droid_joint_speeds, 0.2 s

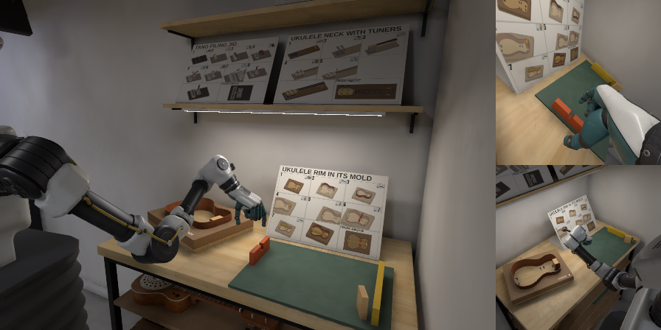R joints 34 22 85 -19 -105 70, 507 -481 1007, 8 -2 -100, 7 -100 2, 50, tips 15 2 124, 15 91 125, 6 43 74, -10 40 66, -22 39 60. Torso joints 394. Base. Camera -400 -747 1414, 93 29 -21, 29 -96 0

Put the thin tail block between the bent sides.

[-0.07, 0.29, -0.04, 0.21, -0.18, 0.66, 0.48, 0.000, 0.000, 0.000, 0.000, 0.000, 0.000, 0.000, 0.000, 0.000, 0.000, 0.000, 0.000, 0.000, 0.000, 0.000, 0.000, 0.000, 0.000, 0.00]
